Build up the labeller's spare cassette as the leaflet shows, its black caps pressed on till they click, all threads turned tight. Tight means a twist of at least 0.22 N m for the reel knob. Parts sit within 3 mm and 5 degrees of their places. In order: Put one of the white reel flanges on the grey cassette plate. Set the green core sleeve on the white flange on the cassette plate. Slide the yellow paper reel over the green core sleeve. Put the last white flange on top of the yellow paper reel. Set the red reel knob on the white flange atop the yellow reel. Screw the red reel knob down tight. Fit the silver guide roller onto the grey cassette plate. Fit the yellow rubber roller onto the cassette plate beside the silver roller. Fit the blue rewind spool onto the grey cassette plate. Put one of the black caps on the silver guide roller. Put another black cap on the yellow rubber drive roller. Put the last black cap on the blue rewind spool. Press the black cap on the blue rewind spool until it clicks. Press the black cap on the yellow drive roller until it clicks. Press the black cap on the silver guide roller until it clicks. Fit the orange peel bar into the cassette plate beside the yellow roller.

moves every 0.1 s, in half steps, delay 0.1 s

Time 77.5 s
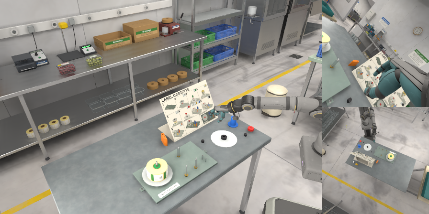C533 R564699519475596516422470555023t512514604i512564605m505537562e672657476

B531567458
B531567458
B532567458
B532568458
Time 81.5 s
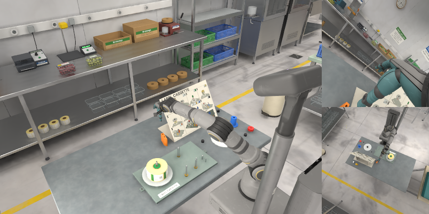C533 R487700538487596526465471589081t513490603i518589604m503589605e554656443

R605546511489532509500t500503501i500497501m500496500
R621554512488536510500t500509502i500497501m500498500
R626558512486538512500t500500499i500502499
R628560513486538512500t500503501i500501500m500499500
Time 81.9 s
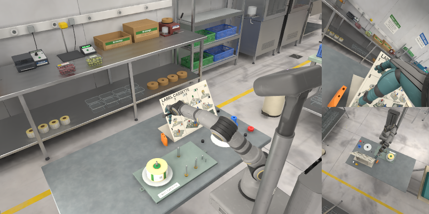C533 R504708539487596523483475595075t513497605i518583606m503586605e557653439

R628560513488538513500t500511501i500494501m500495500
R629560512490538513500t500500499i500500499
R631558513490538513500t500500499i500500499m500495500
R631560513492536514500i500501499
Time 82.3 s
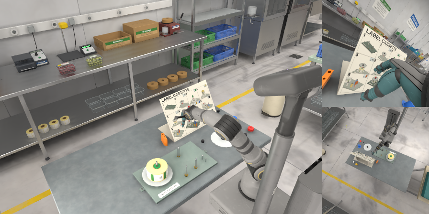C533 R526719541483597519507482598066t513502606i518580606m503581605e560650438

R631560513492536514500t500501500i500498500m500496500
R629560512493536516500t500502500i500496500
R628560511493536516500t500503500m500496500
R628560511493536516500t500503500i500497500
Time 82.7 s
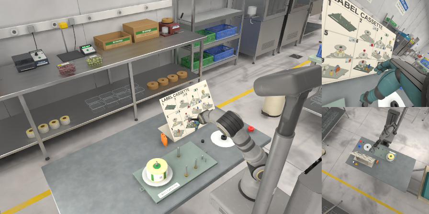C533 R548729543478596519530488595064t513501605i518578606m503577605e563648441

R630560510496536516500t500503500i500497500m500496500
R630560510498536517500t500503500i500497500
R628560511499536516500i500497500m500497500
R625558511499536516500t500503500i500497500
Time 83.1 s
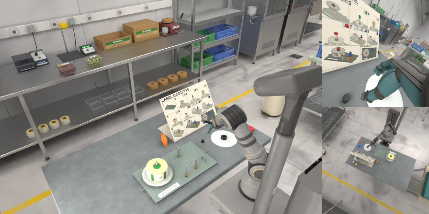C533 R571740545473594522550494586057t513504605i518575606m503573605e568647450

R615556510499532516500t500505500i500497500m500497500
R601554507500528514500t500517499i500490500m500493499
R577546506502520510500t499500500i500500499m500499500
R551536504500514506500i500501500m500502500
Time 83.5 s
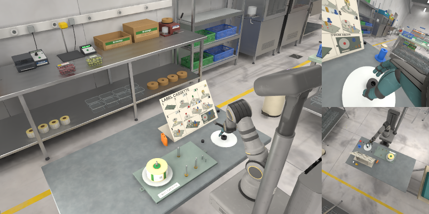C533 R589750547470591527566499575042t513514605i517568606m504569605e578647462

R528524502500508503500t500492500
R513512501
hold
hold
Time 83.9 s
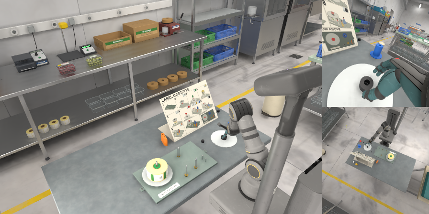C533 R594754547469591529569500572052t513507605i518572606m503572605e581649467

hold
R500506503
R497512506
R495522509
R492526512
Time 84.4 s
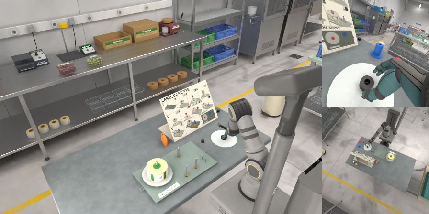C533 R594755547469591529569500572052t513507605i518572606m503572605e581650468

R490526510
R493520507
R496512504
hold
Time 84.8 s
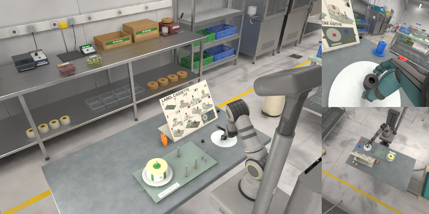C533 R593759549469591529569500572052t513507605i518572606m504572605e579653471

hold
Rt500502500i500499500m500497501
Rt500508500i500493500m500492501
Rt500511500i500490500m500488501
Rt500511500i500489500m500489500
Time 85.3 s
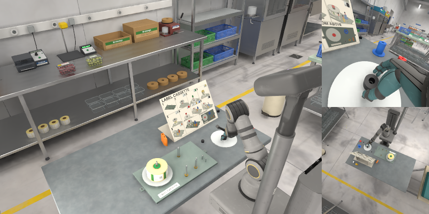C533 R593759549470591530569500572048t513509605i517570606m504570605e579654472

Rt500502499i500498499m499498499
Rt500507499i500497499m499499499
Rt501513497i500494498m500498499
Rt501515497i500492498
